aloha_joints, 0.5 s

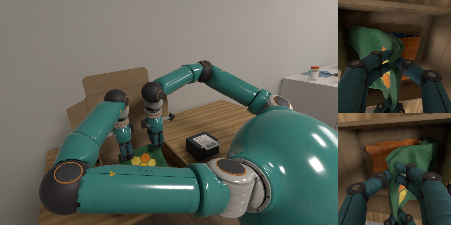R joints 150 28 -86 88 109 -90 -66, 449 99 948, 18 -8 -98, -89 40 -20, 0, tips 0 -10 145, 12 7 146, -12 7 147. L joints 126 83 -69 114 -76 91 37, 501 208 947, 18 -8 -98, 89 -41 20, 0, tips 0 8 145, 12 -9 146, -12 -10 146. Torso joints 323. Base. Camera -27 561 1362, 59 -71 -39, -79 -61 -9
[2.204, 1.442, -1.212, 1.982, -1.327, 1.582, 0.641, 0.00, 0.000, 0.008, 0.145, 0.012, -0.009, 0.146, -0.012, -0.010, 0.146, 2.616, 0.489, -1.493, 1.530, 1.895, -1.577, -1.148, 0.00, 0.000, -0.010, 0.145, 0.012, 0.007, 0.146, -0.012, 0.007, 0.147, 0.323, 0.000, 0.000, 0.000]

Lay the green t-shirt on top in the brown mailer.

[2.158, 1.375, -1.236, 1.924, -1.397, 1.527, 0.630, 0.00, 0.000, -0.019, 0.128, 0.012, 0.013, 0.135, -0.012, 0.011, 0.135, 2.575, 0.507, -1.544, 1.522, 1.847, -1.532, -1.192, 0.00, 0.000, 0.018, 0.128, 0.012, -0.013, 0.135, -0.012, -0.016, 0.134, 0.324, 0.000, 0.000, 0.000]
